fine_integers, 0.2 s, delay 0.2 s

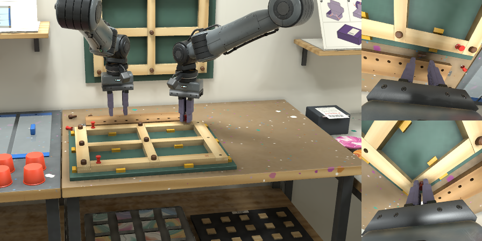R 251 -27 49, 0 -1 -100, 50 87 0, 11. L 309 180 62, 0 -1 -100, 0 100 -1, 34. Base. Camera -1323 326 608, 92 -20 -33, -20 -98 2
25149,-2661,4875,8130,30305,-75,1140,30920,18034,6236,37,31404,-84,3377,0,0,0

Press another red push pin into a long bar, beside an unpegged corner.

25151,-2669,4386,8148,30370,14,2640,30916,18053,6252,37,31405,-83,3377,1,1,0
